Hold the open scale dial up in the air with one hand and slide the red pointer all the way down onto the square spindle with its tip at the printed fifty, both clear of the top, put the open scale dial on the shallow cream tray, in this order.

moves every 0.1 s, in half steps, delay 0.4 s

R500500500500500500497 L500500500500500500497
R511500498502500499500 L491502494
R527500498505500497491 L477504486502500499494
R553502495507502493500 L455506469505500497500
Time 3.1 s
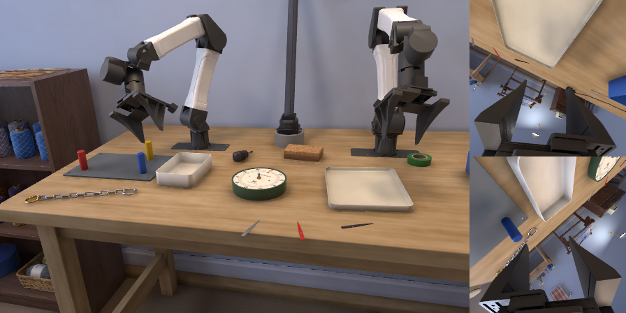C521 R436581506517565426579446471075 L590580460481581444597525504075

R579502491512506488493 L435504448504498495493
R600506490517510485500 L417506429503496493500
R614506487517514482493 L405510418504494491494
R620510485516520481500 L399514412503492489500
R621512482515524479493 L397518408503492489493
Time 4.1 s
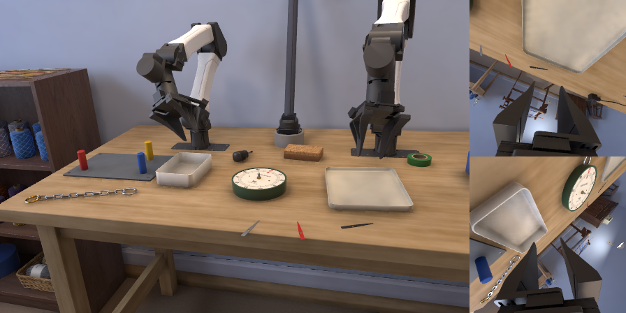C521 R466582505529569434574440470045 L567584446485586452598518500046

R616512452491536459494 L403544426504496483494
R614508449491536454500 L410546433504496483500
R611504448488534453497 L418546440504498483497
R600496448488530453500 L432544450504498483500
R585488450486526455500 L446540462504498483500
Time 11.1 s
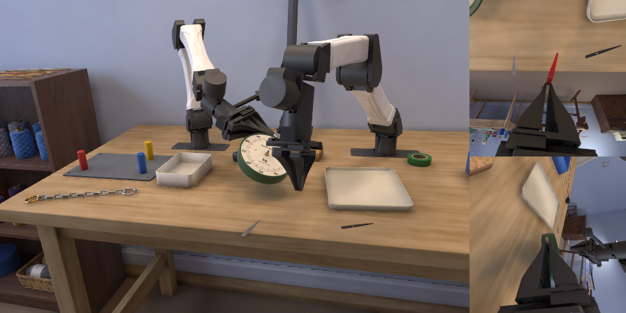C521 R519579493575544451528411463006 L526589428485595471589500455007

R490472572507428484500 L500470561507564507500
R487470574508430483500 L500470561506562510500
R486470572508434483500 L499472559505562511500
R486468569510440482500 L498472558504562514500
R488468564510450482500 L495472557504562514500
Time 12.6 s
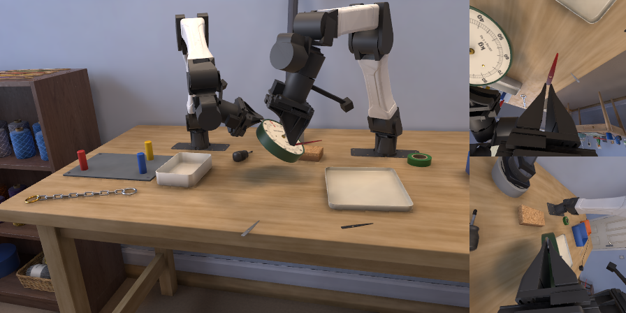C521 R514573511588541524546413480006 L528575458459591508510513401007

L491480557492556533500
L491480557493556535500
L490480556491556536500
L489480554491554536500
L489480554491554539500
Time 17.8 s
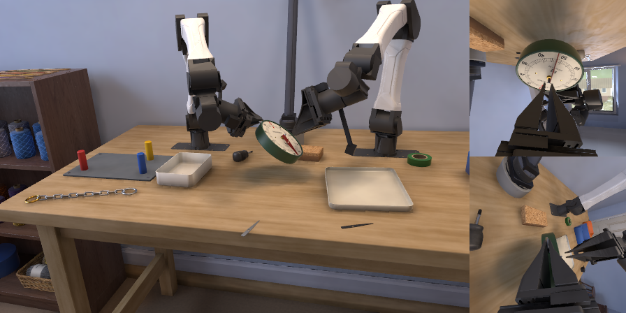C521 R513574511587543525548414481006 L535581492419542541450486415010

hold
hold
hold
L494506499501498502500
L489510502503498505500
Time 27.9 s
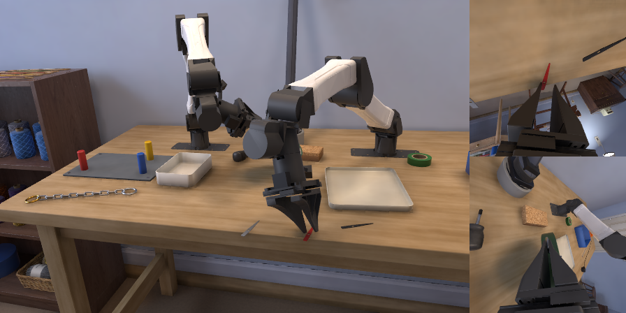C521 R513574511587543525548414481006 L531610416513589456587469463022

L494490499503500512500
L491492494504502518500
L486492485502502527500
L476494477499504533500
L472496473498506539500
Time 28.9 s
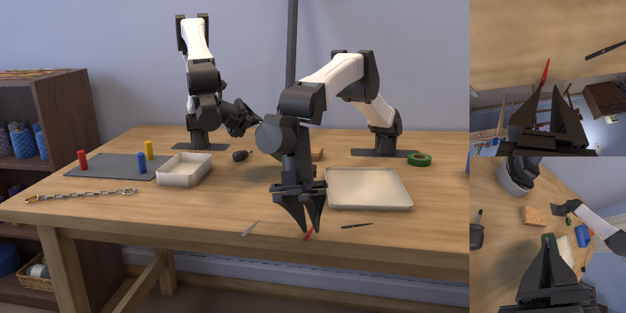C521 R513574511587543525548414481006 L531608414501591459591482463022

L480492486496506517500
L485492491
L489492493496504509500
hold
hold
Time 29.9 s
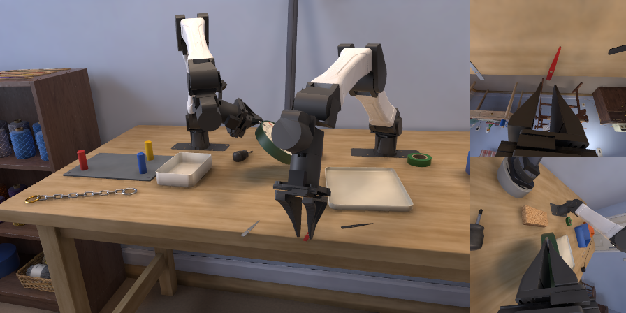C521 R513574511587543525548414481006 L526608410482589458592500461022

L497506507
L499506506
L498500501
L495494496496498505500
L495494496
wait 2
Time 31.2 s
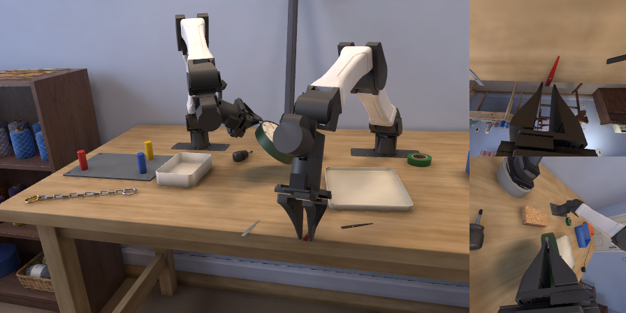C521 R513574511587543525548414481006 L527611411483589458592499461019

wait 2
L498480497
L497468499498500504500
L498448504498502504500
L498434513501508502500
L502430529503518501500
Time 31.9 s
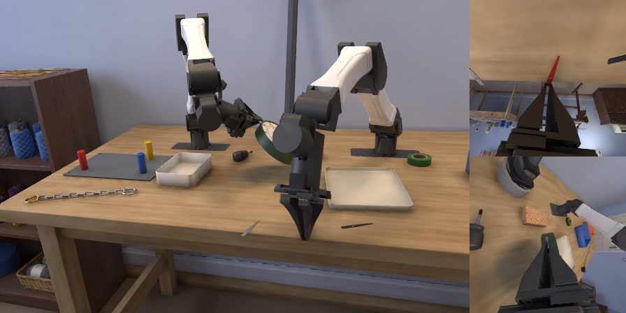C521 R513574511587543525548414481006 L526611412483589458592499461007

L502436546507530500500
L506446564512542500500
L506454571512550500500
L506460578513556502500
L504462580511560503500
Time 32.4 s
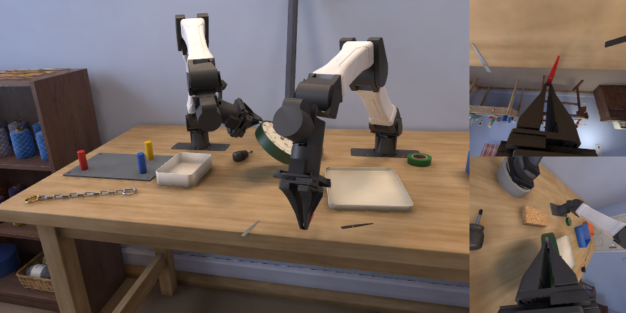C521 R513574511587543525548414481006 L525602411480587456591501459007

L501462579510564505500
L499464578510564508500
L497466579508564509500
L498466581507564512500
L499468583506564513500
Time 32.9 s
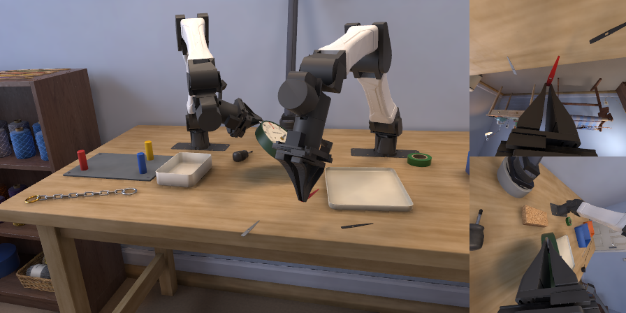C521 R513574511587543525548414481006 L527593422470589466579504438007

L499470583504564514500
L498472581502564518500
L498472581501562521500
L499472578499562522500
L498472577499562524500
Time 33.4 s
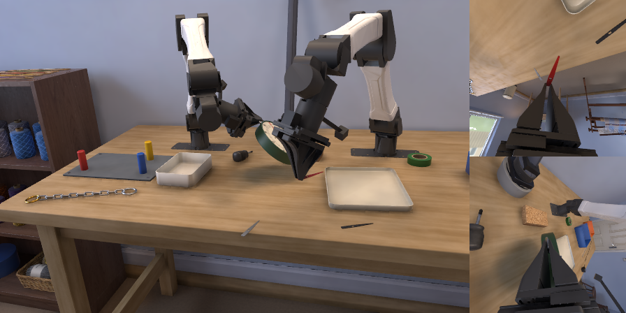C521 R513574511587543525548414481006 L527587435457588483553509416007

L496474578497560525500
L497476579498560527500
L498478581496558528500
L497480579495558531500
L497480579495556534500
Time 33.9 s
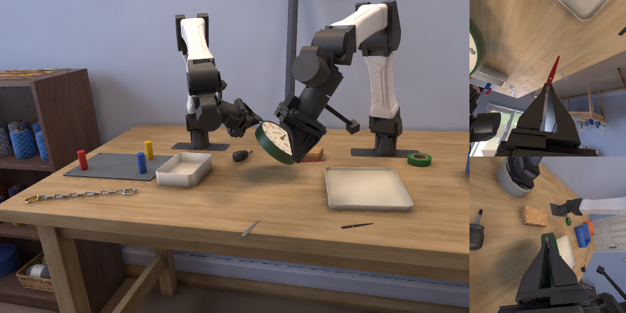C521 R513574511587543525548414481006 L528582449445584500521513403007

L496482578494556536500
L494482579492554537500
L493484577492552540500
L490484576489550544500
L491484573489548547500
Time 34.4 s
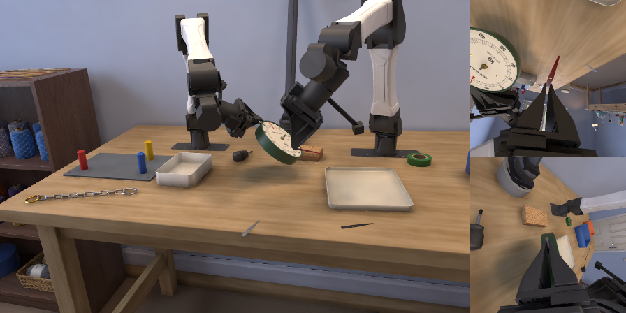C521 R513574511587543525548414481006 L529579462437576517488512401007

L491486573487546548500
L490488572486546551500
L488490568486542551500
L489490563488538550500
L489488554488532545500
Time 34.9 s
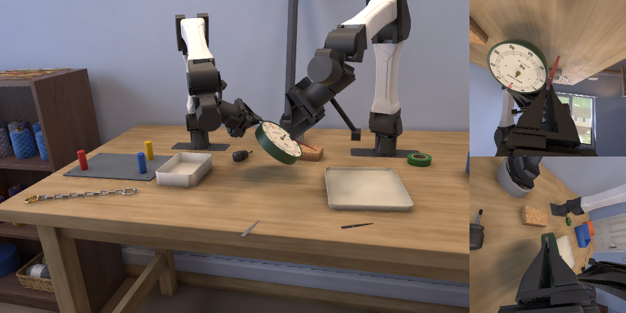C521 R513574511587543525548414481006 L531578477431564534459504409007

L487488543490528541500
L488488533490522534500
L489488523492518529500
L492488517
L493488511494510518500
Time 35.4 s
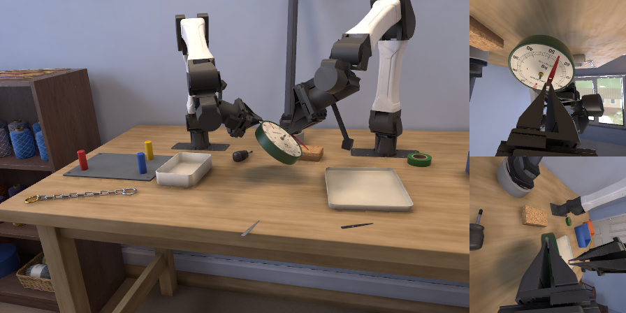C521 R513574511587543525548414481006 L531579490427549548440489421007

hold
L493492504
hold
hold
hold
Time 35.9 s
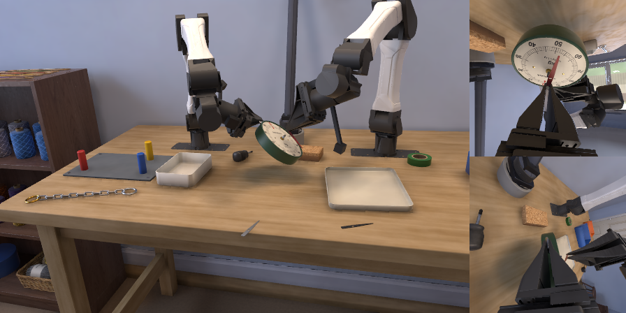C521 R513574511587543525548414481006 L531578494426541554435478427007

hold
L491498508499500503500
L487502513
L484502517498498501500
L483502510497498502500
L486500504
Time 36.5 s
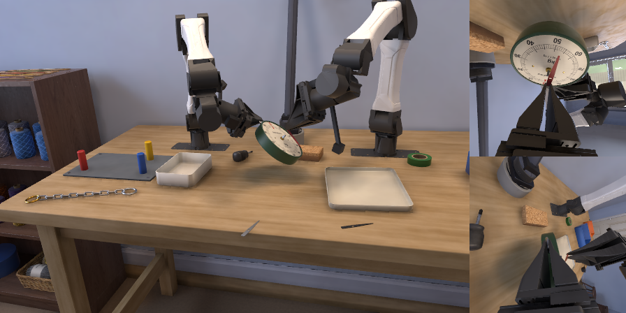C521 R513574511587543525548414481006 L530578495426539554435476428007

L487500498
hold
hold
hold
hold
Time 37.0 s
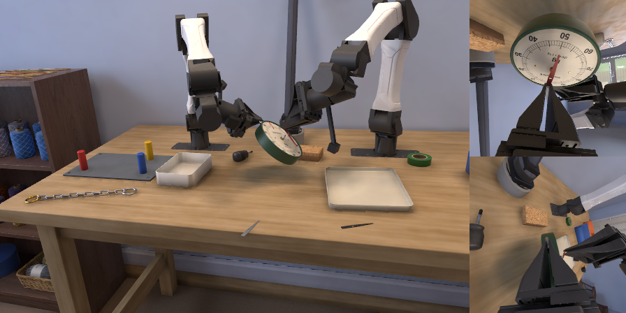C521 R513574511587543525548415481006 L528578498426539555434475429007

hold
L498504497
L498508497499496498500
L494508499
L493506500498496497500
L491502501
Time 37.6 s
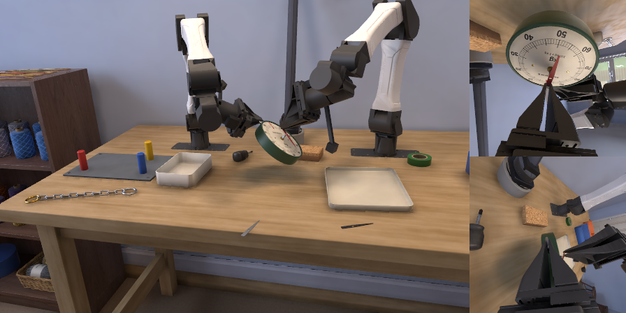C521 R513574511587543525548415481006 L527578498425539554435474429007

L491500501
L491500501
L491500501
L491502501
L492504498
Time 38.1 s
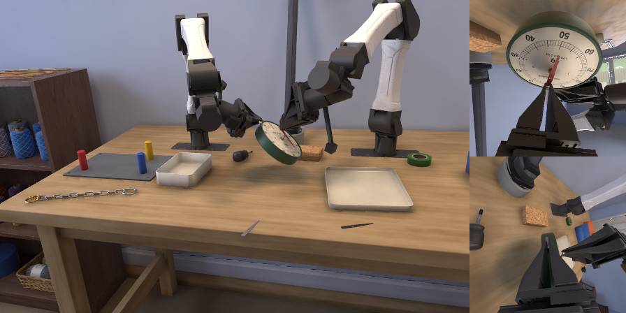C521 R513574511586543525548415481006 L527579499425539554435475428007

L492504498
hold
hold
hold
hold
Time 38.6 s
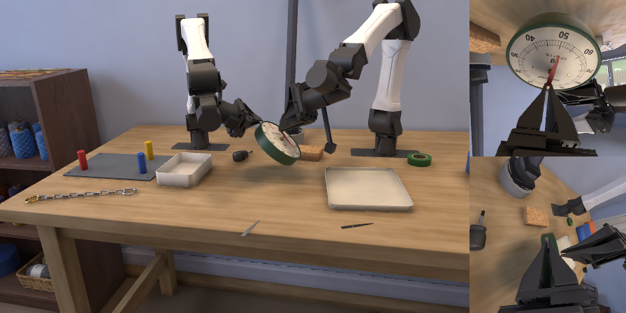C521 R513574512586544526549415480006 L526580499426541553435476428007

L491502501501502506500
L489504505504504510500
L487506506505504511500
L487506506506504513500
hold
L491500505
L491496505
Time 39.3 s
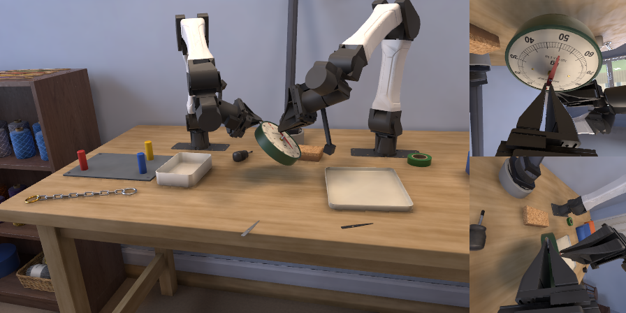C521 R513574512586544526549415481006 L526581499425540553435475428007

hold
hold
hold
hold
L495494503501502506513
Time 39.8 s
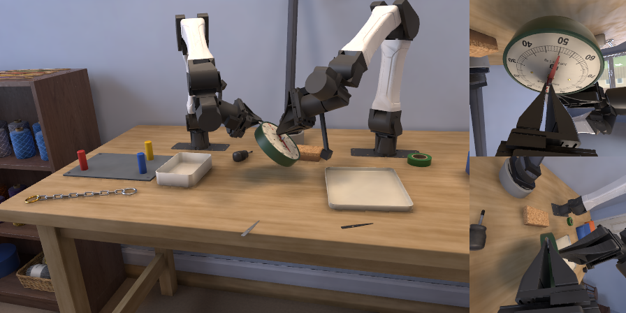C521 R513574512586544526549415481006 L525582500424536554436474428007

hold
hold
hold
L502488499
L511478495
L525462492501500502504
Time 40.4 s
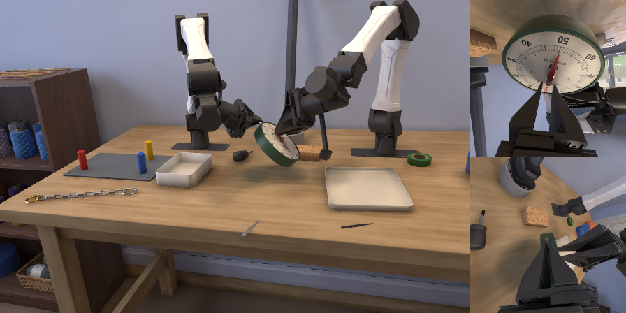C521 R513574512586544526549415481006 L524582500424536555436474428020

L545448489498500501500
R512486493 L565442488493494497500
R523488488496504490500 L585444490488486491500
R539488479494506490500 L598450492480478486500
R557490470491508489500 L606462489476472480500
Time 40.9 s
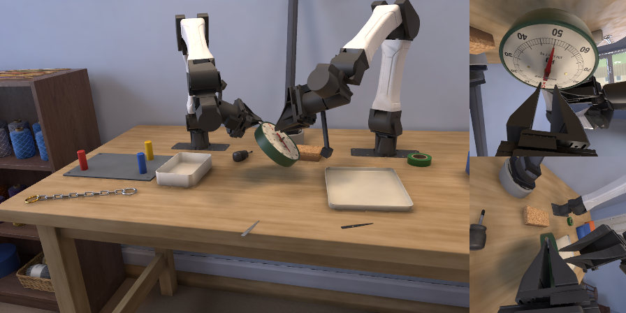C521 R513574512586544526549415481006 L525579498423535553437471428024

R575488458488510488500 L607474484473468475500
R593488445485512488500 L608482481471466471500
R610488435484514489500 L610486480470464469500
R623490425481516488500 L609488478471464468500
R630492418478516490500 L609490478472462466500
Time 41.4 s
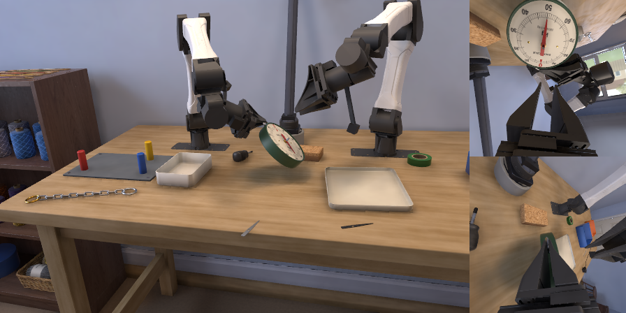C521 R517575511586545524550415482006 L539566493417541538446462425024

R634494413475518490500 L607494476472462466500
R637492409472518489500 L610496477474462465500
R637490409472518489500 L610498477475462464500
R632488412472518489500 L610500477475464464500
R621486419472516489500 L610502477477464462500
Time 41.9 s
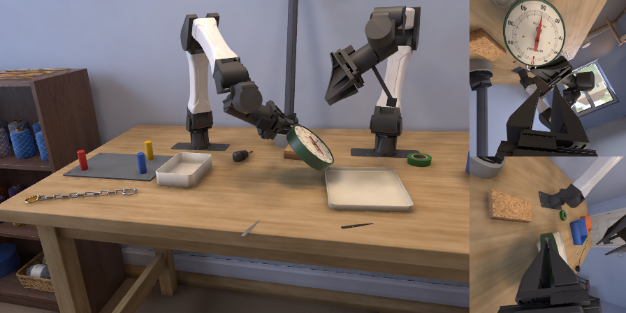C521 R536576503587546517548414485006 L557560488418556509459452422024

R604486429475514490500 L603504481481466465500
R586484441478512490500 L588504483483472468500
R564484451 L569504490487480475500
R547482462485508491500 L550504493492486479500
R533482473 L533504496
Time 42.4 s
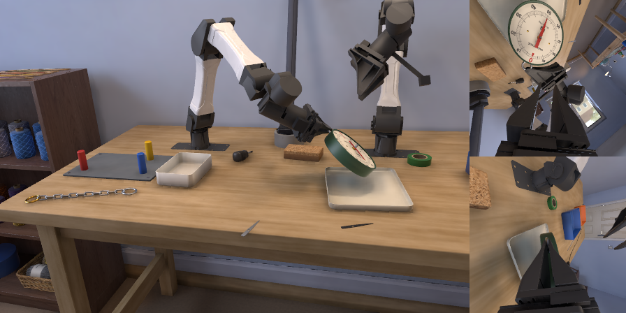C521 R561578490589546504546412492006 L577558482432569476471445422024

hold
hold
L507502503500500496500
hold
hold
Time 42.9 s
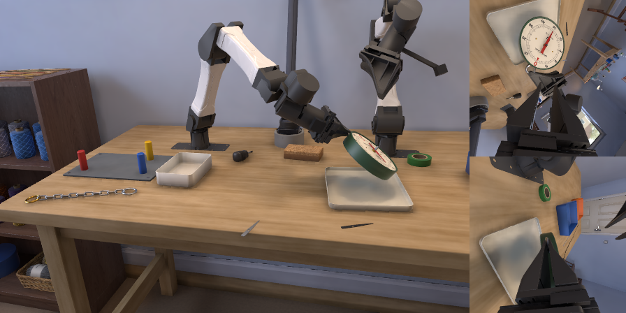C521 R568578485589546499546411493006 L585558480442574466473443422024

R517484482
R524490474
R530502468
R530512468
R524514474
R518508480
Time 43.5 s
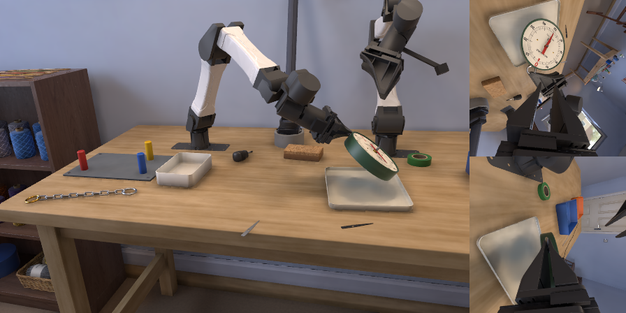C521 R569579484589546498545411493006 L586558480443575465473443423024

R509502488
R502502492
R492510495
R484520500
R478526502
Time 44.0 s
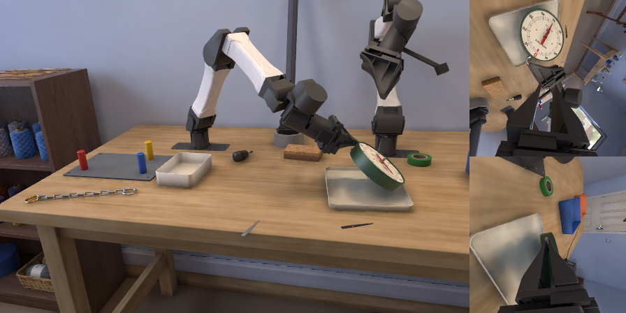C521 R572584481589546498546412492006 L586558480443575465473443423024

R473530502
R475534501
R478540502490498495510
R479546504491498496504
R480552503493498497504
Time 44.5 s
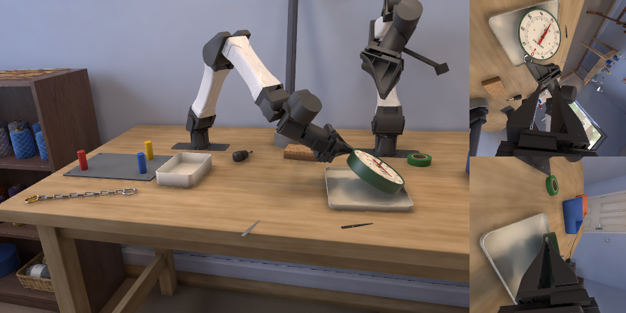C521 R568590482589545497544411493006 L586558480443575465473443423024

R487546501
R490536499491496494506
R494522499
R499512498
hold
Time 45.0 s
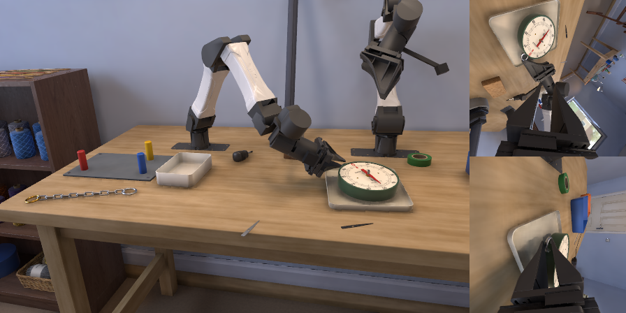C521 R563600483589545497545411493014 L586558480443575465473443423024

hold
hold
hold
R491496501
R482492502
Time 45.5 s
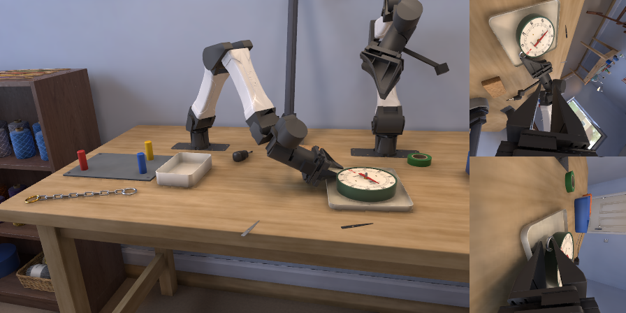C521 R562604483590543497543410496020 L586558480443575465473443423024

R469484503
R460472503497498499506
R452456506
R450442510500496500511
R444426511
R441414515503496501507
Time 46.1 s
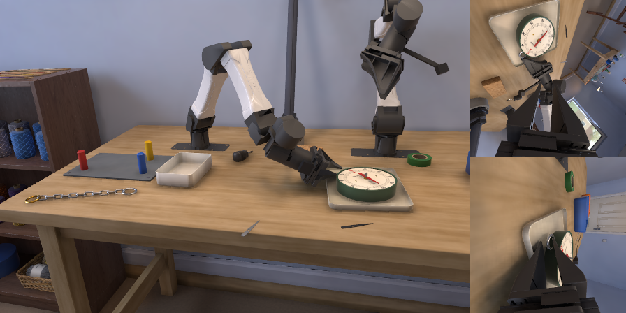C521 R560604483590543496542409496020 L586558480443575465473443423024

R442412517
R446418519507496503503
R456436520
R465456519
R477478519
